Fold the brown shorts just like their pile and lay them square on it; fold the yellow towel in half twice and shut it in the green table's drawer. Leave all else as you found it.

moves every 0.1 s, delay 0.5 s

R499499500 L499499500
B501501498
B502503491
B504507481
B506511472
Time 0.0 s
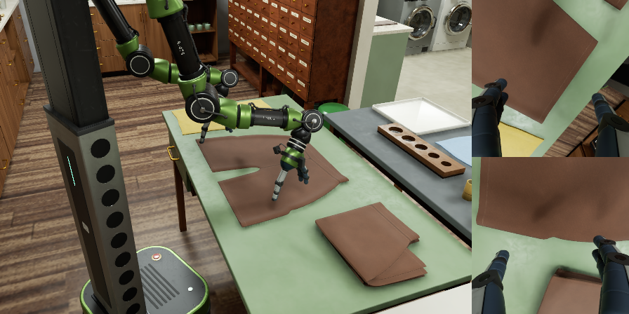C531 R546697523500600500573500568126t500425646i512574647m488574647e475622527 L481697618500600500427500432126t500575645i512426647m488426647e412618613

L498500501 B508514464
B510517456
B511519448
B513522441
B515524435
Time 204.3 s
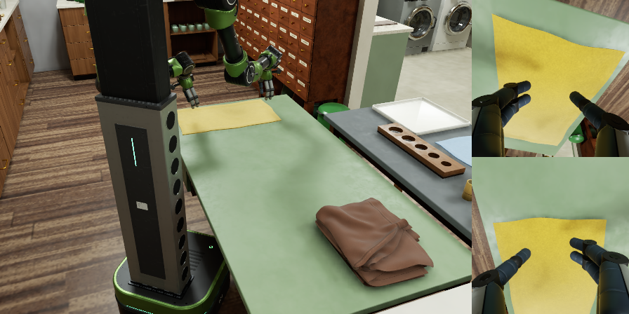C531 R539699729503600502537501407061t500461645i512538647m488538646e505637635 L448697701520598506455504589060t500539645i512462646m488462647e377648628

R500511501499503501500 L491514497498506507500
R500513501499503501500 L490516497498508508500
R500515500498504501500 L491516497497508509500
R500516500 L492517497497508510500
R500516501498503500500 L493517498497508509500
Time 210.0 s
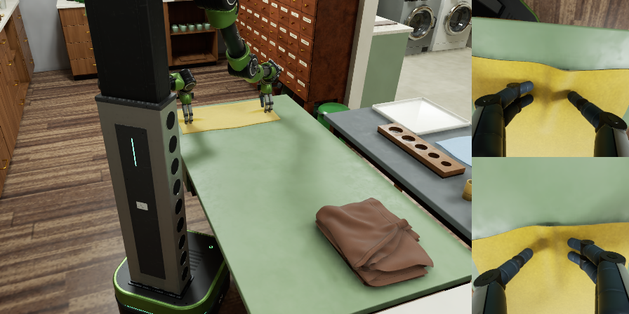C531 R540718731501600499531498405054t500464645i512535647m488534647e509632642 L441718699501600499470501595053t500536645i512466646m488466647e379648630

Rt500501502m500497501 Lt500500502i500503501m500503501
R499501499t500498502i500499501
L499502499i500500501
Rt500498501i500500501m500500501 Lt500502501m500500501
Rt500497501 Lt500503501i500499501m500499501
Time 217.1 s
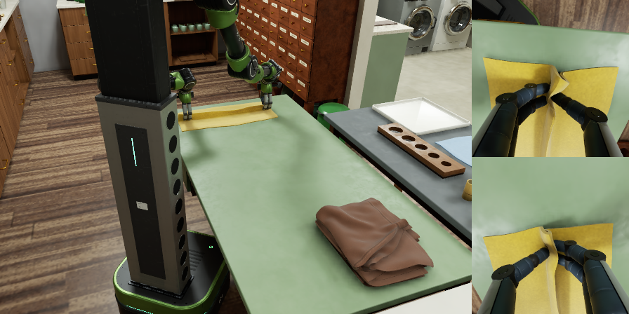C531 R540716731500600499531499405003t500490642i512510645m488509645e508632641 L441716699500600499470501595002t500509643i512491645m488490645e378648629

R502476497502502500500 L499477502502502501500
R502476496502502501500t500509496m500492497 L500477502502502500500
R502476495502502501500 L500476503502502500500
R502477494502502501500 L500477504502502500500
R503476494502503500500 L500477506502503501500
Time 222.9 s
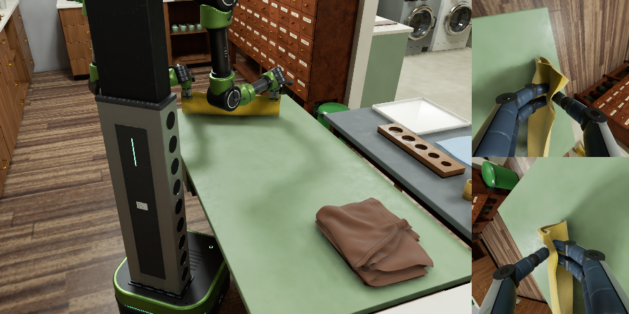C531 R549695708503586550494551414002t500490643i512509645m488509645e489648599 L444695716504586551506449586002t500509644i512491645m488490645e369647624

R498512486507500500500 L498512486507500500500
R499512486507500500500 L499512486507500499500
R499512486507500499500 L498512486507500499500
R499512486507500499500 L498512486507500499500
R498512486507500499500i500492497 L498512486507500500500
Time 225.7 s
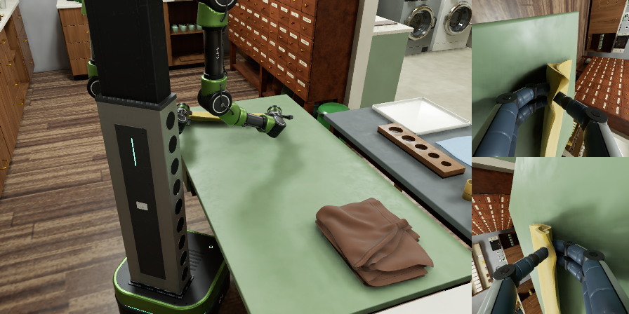C531 R547714686506560580496580440005t500488644i512510645m488510645e481648593 L442714693506560580504420560005t500511644i512490645m488489645e367647630

R498498490t500496500i500505500m500504500 L499498490t500504500i500496500m500496500
R498498487 L498498487
R498498484 L498498484t500501500
R498498482 L498499482i500499500
R498499481 L499499481
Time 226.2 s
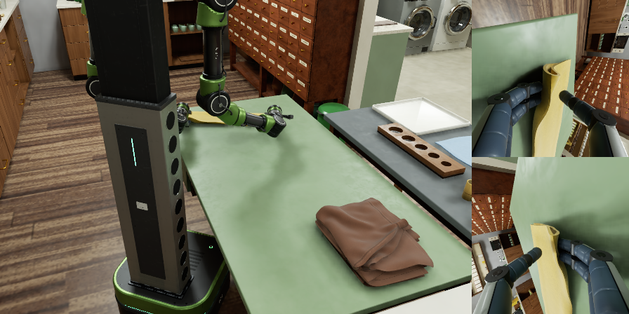C531 R547713684506560580496580440026t500478645i512520647m488521647e480648592 L442713692506560580504420560026t500522645i512479646m488479647e366647630

R498498481 L498499481
R499497482 L498497482
R499496484 L498496484
R498497489 L499496490
hold
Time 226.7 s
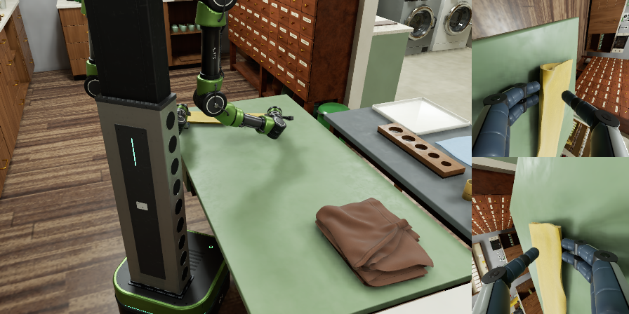C531 R546712679506560580496580440034t500474646i512525647m488525647e477647591 L441712686506560580504420560034t500526645i512475646m488475647e365647631

hold
R500499500
hold
hold
hold
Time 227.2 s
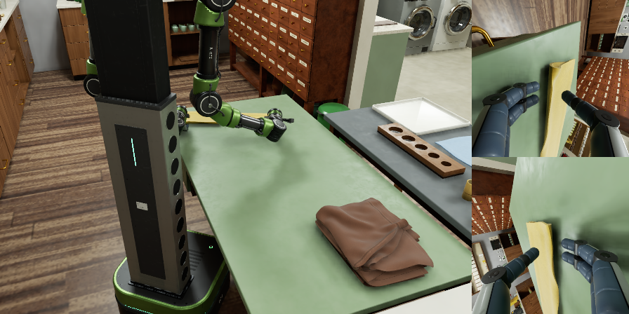C531 R546711671506560580496580440034t500474646i512525647m488525647e473647591 L441711679506560580504420560034t500526645i512475646m488475647e364646633

R498495503500498499500 L500497500498499497500
R497491508499495498500t500499500i500501500m500501500 L500494502496497493500
R495485514499491496500 L500489504493494489500
R494482518498488495500t500498500m500502500 L500486506491492486500
R492480520498486494500i500501500 L501484507489491483500
R491480520498486494500i500502500m500502500 L501484507489491482500
R490481520498485494500t500499500 L501484507489490482500
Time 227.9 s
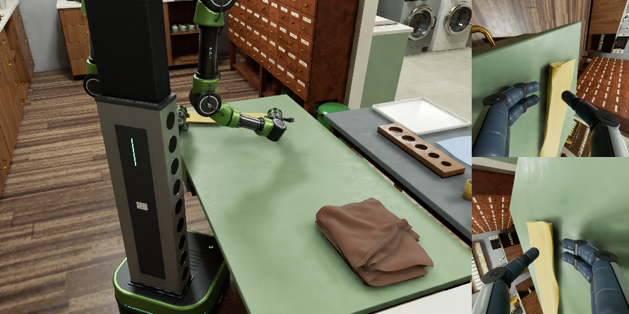C531 R545710672505560580498580440035t500474646i512525647m488525647e473647590 L441711679507561579501421561034t500526645i512475646m488475647e364646633

R489482519498486494500t500499500 L501485506490490482500
R488484518497486494500t500499500m500501500 L501485506490489482500
R486485517497486494500t500498500i500501500m500501500 L501486506491489482500t500501500i500499500
R486486517497486494500 L501486506491489482500
R486487516497486495500i500502500m500502500 L502487506492489483500
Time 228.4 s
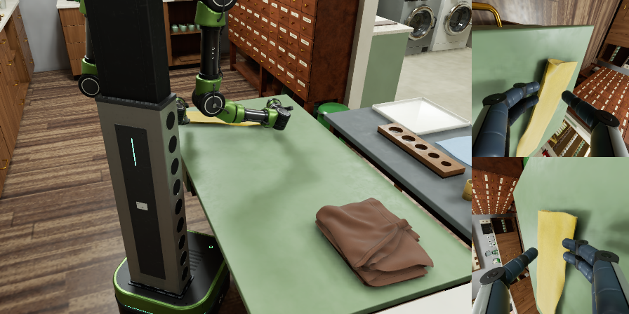C531 R543703680496562578514578439038t500472646i512527647m488527647e476647591 L442705682512570570478433571034t500526645i512475646m488475647e359645632

R486488515497486495500t500499500 L502487506492489482500
R486489514497486494500t500499500i500502500m500502500 L501488507492489482500
R485491513496487494500t500499500 L501489507492488482500
R484492512496487494500t500498500m500501500 L500490507493488482500m500499500
R485492512496488494500i500501500m500501500 L500490507493488482500
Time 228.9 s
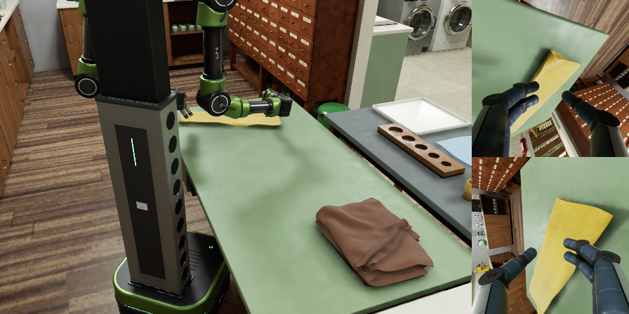C531 R536696689485567572536572441042t500470646i512529647m488528647e481648593 L443699685522576562448456573035t500527645i512474646m488475647e356645629

R485493511496488495500i500502500m500502500 L500491507494488482500
R484494510495488495500 L501491508494487482500
R484495510495488494500t500499500m500502500 L500491508494487482500
R484496509495488494500i500501500 L500491508494487482500
R484496508495488494500t500498500i500501500 L499492508494487482500t500501500i500499500
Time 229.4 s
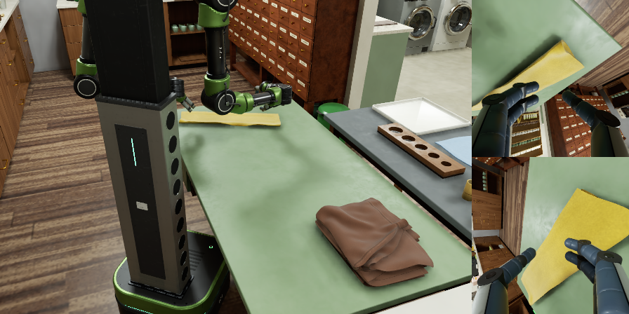C531 R531693694478572565552565445045t500468646i512530647m488530647e485648595 L444695688531575558429478567036t500527645i512474646m488475647e355644626

R485496507495489494500m500501500 L499492508494487482500
R485496507495489494500t500498500i500502500m500502500 L498493509494487483500
R484497506495489494500 L497493509495486483500
R485497505495489494500t500498500i500502500m500502500 L496494509495486483500
R485497504495490494500 L496494509495486483500
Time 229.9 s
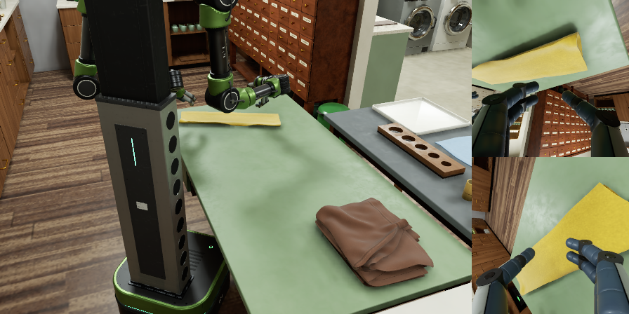C531 R524691698474579556566556451048t500467646i512532647m488532647e488648598 L444691691540571558415506552036t500527645i512474646m488474647e355644623

R485497504494490494500i500502500 L496494509495486483500m500499500
R485498504494490494500t500499500m500501500 L495494509495486483500
R486498504494491494500t500499500i500502500m500502500 L494495509495485483500
R485499502494491494500 L494495509495485483500
R485498502494491494500t500498500i500502500m500502500 L493495510495485483500
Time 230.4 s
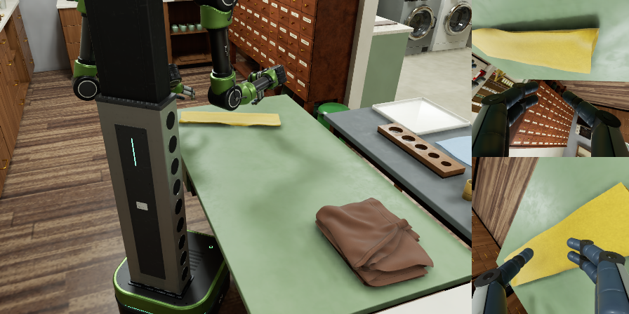C531 R517690701473586544580545460053t500464646i512534647m488534647e491647603 L443688696546564561411535531037t500528645i512473646m488474647e355644619

R486498501494491494500 L493495510495485483500
R486498501494492493500t500498500m500502500 L492496509496485484500
R486499500494492493500i500501500 L492496509496485484500
R486499499494492493500t500498500i500502500m500502500 L491497509495485484500
R487499498494492493500 L490497509495484484500
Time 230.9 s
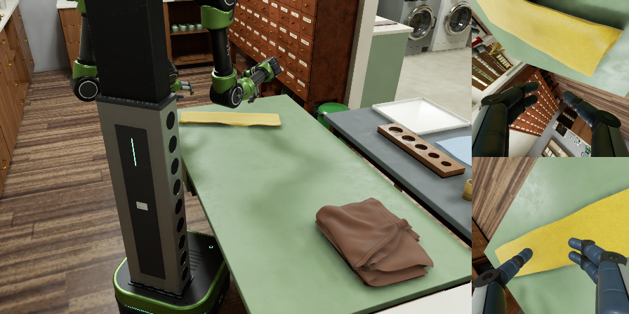C531 R511690703476591533588535467055t500464645i512536647m488536647e492647606 L441686700548557567418556510038t500528645i512473646m488473647e356643616

R487499498493492493500i500502500 L489498509495484484500t500501500i500499500m500499500
R487499498493493493500t500499500m500501500 L489499509495484485500
R487500497493493493500t500498500i500502500m500502500 L489499508495484485500
R487500496493493493500i500501500 L488500508495484485500
R487500495493493493500i500502500m500502500 L488500507495484485500
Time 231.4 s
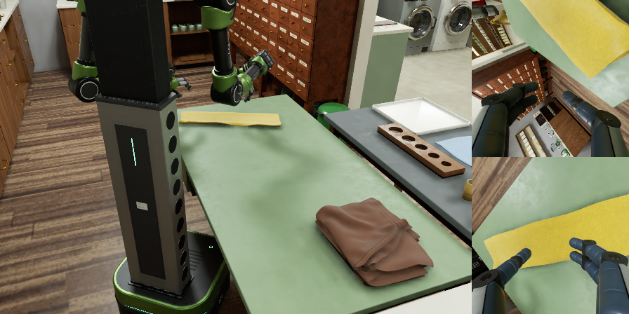C531 R505690703483596521595522477060t500461645i512538647m488538647e492646610 L438684705544550574437576486038t500528645i512473646m488473647e357643612

R488500494493494493500i500501500 L487501507494484485500
R488501493493494493500t500499500i500501500 L488502507494484485500
R490501494494495494500i500501500m500501500 L489502506495486487500
R492501494495496496500 L491502504497489491500
L494501502498494495500
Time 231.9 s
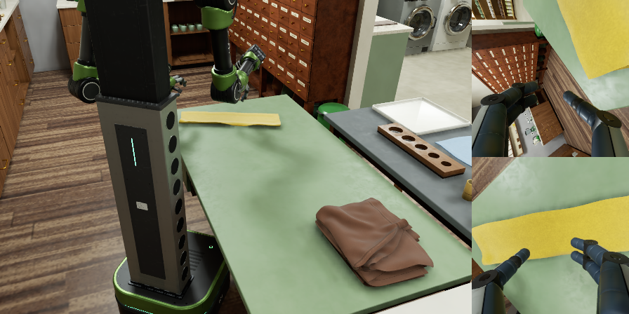C531 R500690702491599510598510485064t500459645i512539647m488540647e492646613 L433684709537547580459586469039t500529646i512472646m488472647e358643609

R498500497499499499500
hold
hold
hold
hold
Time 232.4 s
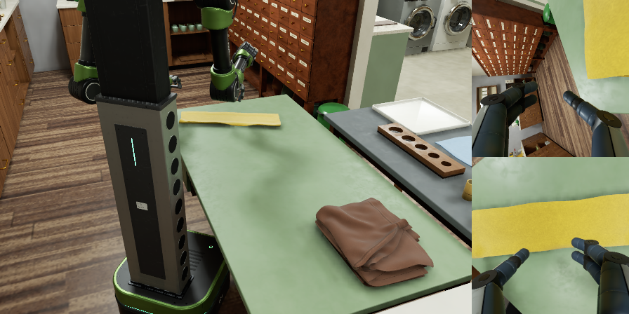C531 R496691699500600500600500492065t500458645i512541647m488541647e490646615 L428685712529547583484588456039t500529646i512472646m488472647e360642606

R499502501t500499500i500501500m500501500
R499506502t500497500i500503500m500503500
R499512503500500499500
R499515504t500496500i500504500m500504500
R498518505t500496500i500504500m500504500
R498518505t500496500i500504500m500504500
R499519505500500499500t500496500i500505500m500505500
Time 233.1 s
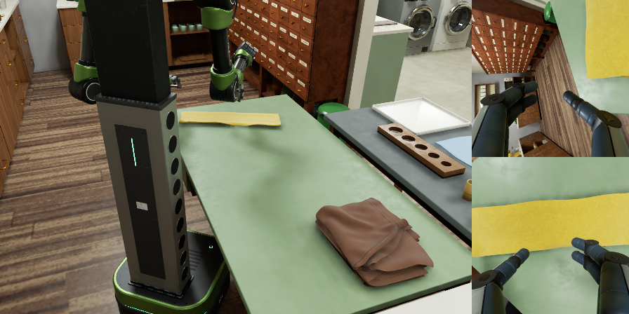C531 R496691699500600500600500492066t500458645i512541647m488541647e490646615 L428685712529547583484588456039t500529646i512472646m488472647e360642606

R499519504t500496500
R499519503i500503500m500503500
R499519502
R499519502
R499520501
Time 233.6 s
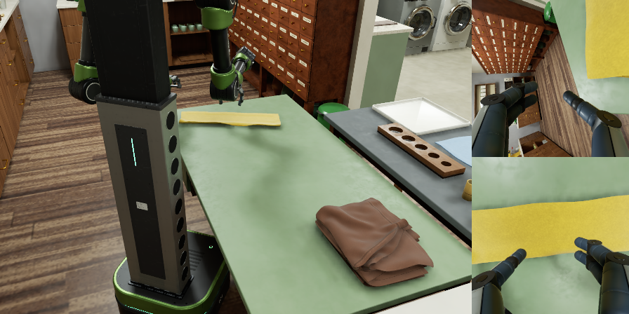C531 R495698701501600500600499492077t500452645i512546647m488546647e490645617 L428685712529547583484588456039t500529646i512472646m488472647e360642606

R499520501
R499519501
R499516500
R500512500
R500507499
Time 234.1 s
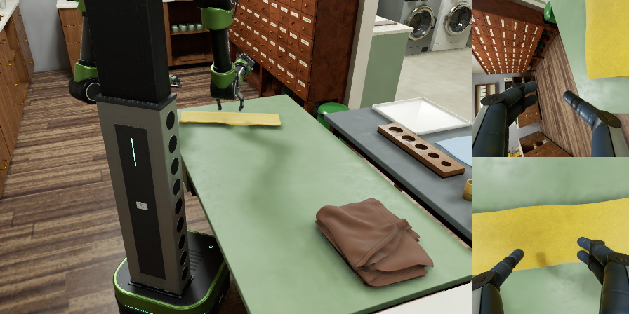C531 R495707703501600499600499492083t500449646i512550647m488549647e491645619 L428685712529547583484588456039t500529646i512472646m488472647e360642606

hold
hold
hold
hold
R500500499
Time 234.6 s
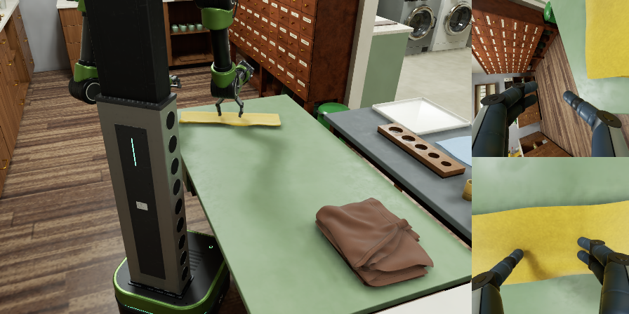C531 R495714703501600499600499492083t500449646i512550647m488550647e491644620 L428685712529547583484588456039t500529646i512472646m488472647e360642606

R500501499
R500502499
R500503499
hold
R500502500
R500502500
R499502499
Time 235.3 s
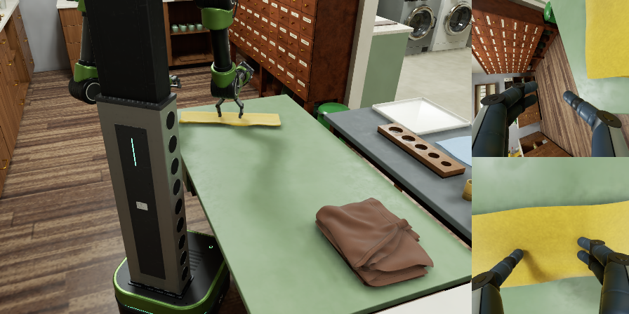C531 R495715703501600500600499492083t500449646i512550647m488550647e491644620 L428685712529547583484588456039t500529646i512472646m488472647e360642606

R499502499t500506500i500496500m500496500
Rt500512500i500491500m500491500
R500501499t500516499i500488500m500488500
R500501499t500512499i500490500m500490500
R500502499t500508499i500491499m500491499
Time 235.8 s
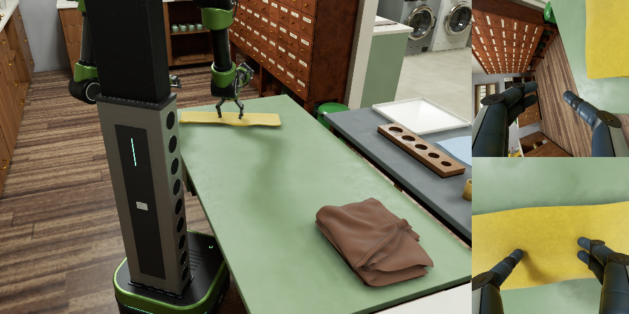C531 R495717704501600500600499492084t500449646i512550647m488550647e491644620 L428685712529547583484588456039t500529646i512472646m488472647e360642606

R500502499i500493500m500493500
R500502499
hold
R500502499t500501501
hold
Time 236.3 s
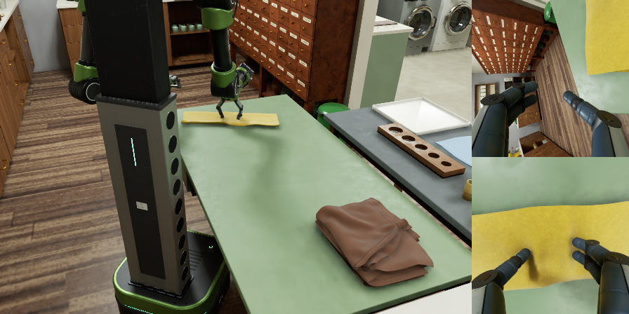C531 R495717704502600500600498492060t500463645i512540647m488540647e491644620 L428685712529547583484588456039t500529646i512472646m488472647e360642606

Rt500498501i500501500m500501500
Rt500493500i500506500m500506500
Rt500490500i500509500m500509500
Rt500489500i500510500m500510500
Rt500491500i500509500m500509500
Rt500493500i500507500m500507500
Rt500495500m500505500
Rt500499500i500501500m500501500
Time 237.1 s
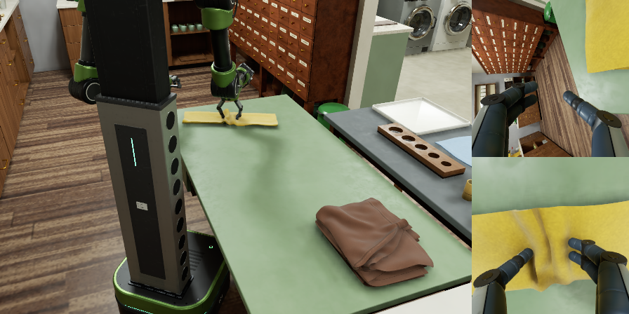C531 R495717704502600500600498492058t500462645i512537646m488537646e491644620 L428685712529547583484588456039t500529646i512472646m488472647e360642606

R500503498t500507500i500495500m500495500
Rt500514499i500489500m500489500
R500502498t500520498i500485499m500485499
Rt500518498i500485499m500485499
Rt500512499i500488499m500488499
